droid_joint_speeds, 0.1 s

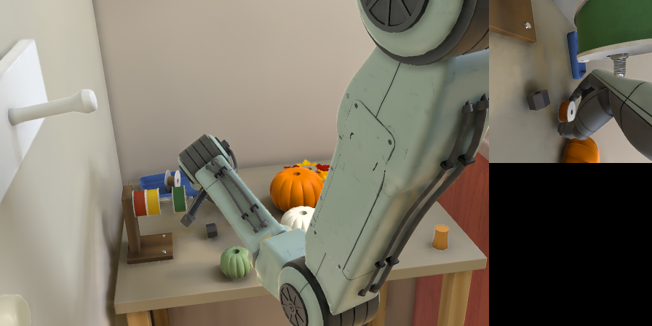R joints 4 15 88 -31 -60 -16, 687 -166 20, 2 -64 -76, 100 3 0, 35, tips 20 19 149, 19 93 150, 8 52 89, -13 49 79. Torso joints 531. Camera -188 354 613, 76 -48 -44, -55 -83 -5

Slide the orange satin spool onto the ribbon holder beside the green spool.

[0.02, -0.01, 0.00, 0.01, 0.02, -0.01, 0.75, 0.000, 0.000, 0.000, 0.000, -0.018, 0.000, 0.000, 0.000, 0.000, 0.000, 0.000, 0.000, 0.000]
